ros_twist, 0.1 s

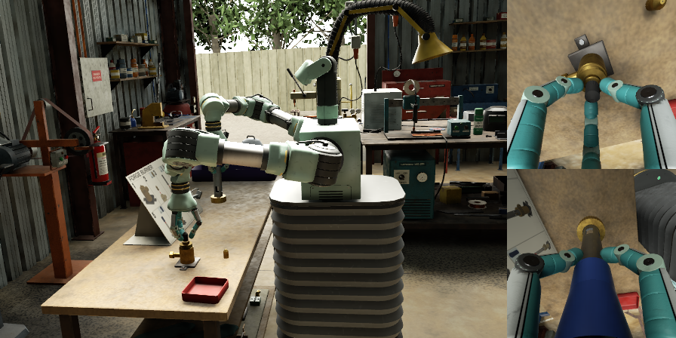R 442 -212 264, 0 0 -100, -69 73 1, 24, tips 0 -19 144, 18 10 144, -17 10 144. L 501 47 103, 0 0 -100, -99 -12 0, 23, tips 0 20 147, 17 -10 147, -17 -10 147. Base. Camera 22 1475 653, 16 -96 -22, -99 -15 -5

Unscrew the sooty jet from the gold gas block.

right_twist: {linear: {x: 0.000, y: 0.000, z: 0.000}, angular: {x: 0.00, y: 0.00, z: 0.00}}
right_gripper: {position: 0.009}
right_thumb: {thumb_x: 0.000, thumb_y: 0.000, thumb_z: 0.000}
right_index: {index_x: 0.000, index_y: 0.000, index_z: 0.000}
right_middle: {middle_x: 0.000, middle_y: 0.000, middle_z: 0.000}
left_twist: {linear: {x: 0.000, y: 0.000, z: 0.000}, angular: {x: 0.00, y: 0.02, z: -1.04}}
left_gripper: {position: 0.024}
left_thumb: {thumb_x: 0.000, thumb_y: 0.000, thumb_z: 0.000}
left_index: {index_x: 0.000, index_y: 0.000, index_z: 0.000}
left_middle: {middle_x: 0.000, middle_y: 0.000, middle_z: 0.000}
cmd_vel: {linear: {x: 0.000, y: 0.000}, angular: {z: 0.00}}
